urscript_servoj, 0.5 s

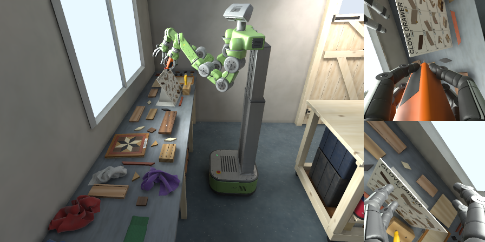R joints 8 37 77 15 44 -125 76, 700 -279 1225, 48 -5 -88, 66 -63 40, 110, tips 19 -64 148, 18 61 148, -18 63 148, -18 -61 148. L joints -30 22 85 30 53 -139 61, 577 -88 1217, 41 -24 -88, -82 32 -47, 14, tips 19 15 144, 18 -15 145, -18 -20 146, -18 20 146. Torso joints 729. Base. Camera 272 1643 1729, 11 -85 -51, -99 -10 -5
servoj([0.1347, 0.6481, 1.3450, 0.2610, 0.7758, -2.1747, 1.3339]) # right
rq_move(33) # right
set_thumb([0.019, -0.064, 0.148]) # right
set_index([0.018, 0.061, 0.148]) # right
set_middle([-0.018, 0.063, 0.148]) # right
set_ring([-0.018, -0.061, 0.148]) # right
servoj([-0.5222, 0.3852, 1.4772, 0.5246, 0.9253, -2.4192, 1.0567]) # left
rq_move(226) # left
set_thumb([0.019, 0.015, 0.144]) # left
set_index([0.018, -0.015, 0.145]) # left
set_middle([-0.018, -0.020, 0.146]) # left
set_ring([-0.018, 0.020, 0.146]) # left
set_torso([0.729])
set_base([0.000, 0.000, 0.0000])

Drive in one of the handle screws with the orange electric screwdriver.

servoj([0.0630, 0.4029, 1.4062, 0.4503, 0.8275, -2.1618, 0.8177]) # right
rq_move(17) # right
set_thumb([0.019, -0.067, 0.146]) # right
set_index([0.018, 0.067, 0.146]) # right
set_middle([-0.018, 0.067, 0.147]) # right
set_ring([-0.018, -0.067, 0.147]) # right
servoj([-0.2958, 0.1739, 1.5665, 0.6187, 0.8856, -2.3758, 1.0245]) # left
rq_move(255) # left
set_thumb([0.017, -0.014, 0.127]) # left
set_index([0.020, 0.028, 0.114]) # left
set_middle([-0.016, 0.029, 0.110]) # left
set_ring([-0.016, -0.029, 0.110]) # left
set_base([0.000, 0.000, -0.0002])
